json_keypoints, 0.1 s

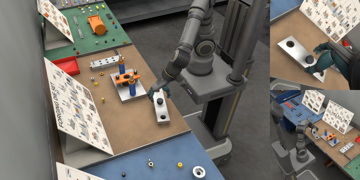R 387 191 71, -13 2 -99, 96 -26 -13, 60, tips 12 3 104, 20 76 105, 6 76 105. Base. Camera 707 864 825, -21 -70 -69, -94 34 -5
{"arm": {"points": [403.4, 189.2, 190.1, 348.8, 201.6, 76.7, 425.6, 181.1, 65.8], "thumb": [12.4, 2.9, 104.5], "index": [19.9, 75.8, 105.4], "middle": [5.6, 75.8, 105.3]}, "base": [0.0, 0.0, 0.000]}

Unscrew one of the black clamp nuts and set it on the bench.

{"arm": {"points": [404.1, 188.7, 190.8, 349.6, 201.1, 77.4, 426.3, 180.6, 66.6], "thumb": [12.6, 2.4, 104.6], "index": [19.9, 76.1, 106.1], "middle": [5.6, 75.3, 105.3]}, "base": [0.0, -0.3, 0.000]}
